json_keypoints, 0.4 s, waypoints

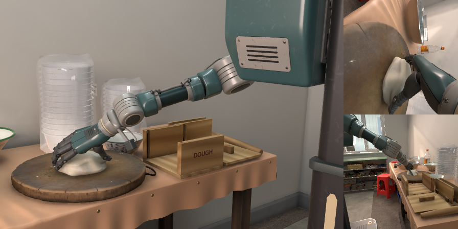R 620 73 51, 53 -21 -82, 37 93 0, 96, tips 12 -30 113, 21 120 115, 4 123 116, -12 121 113, -28 117 92. Base. Camera -353 757 446, 66 -72 -21, -73 -68 2
{"arm": {"points": [556.6, 97.7, 149.5, 598.4, 18.5, 50.8, 640.9, 126.5, 50.3], "thumb": [12.4, -30.3, 112.5], "index": [21.0, 120.3, 115.5], "middle": [3.9, 122.9, 116.0], "ring": [-12.3, 120.9, 113.0], "little": [-28.3, 116.9, 92.5]}, "base": [0.0, 0.0, 0.000]}

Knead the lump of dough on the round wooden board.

{"arm": {"points": [557.2, 96.4, 145.5, 598.3, 17.1, 46.6, 641.1, 124.9, 45.9], "thumb": [15.4, -33.5, 109.4], "index": [20.8, 99.2, 125.5], "middle": [3.5, 102.5, 125.2], "ring": [-12.6, 102.8, 121.8], "little": [-28.3, 100.9, 103.7]}, "base": [0.0, 0.1, 0.001]}
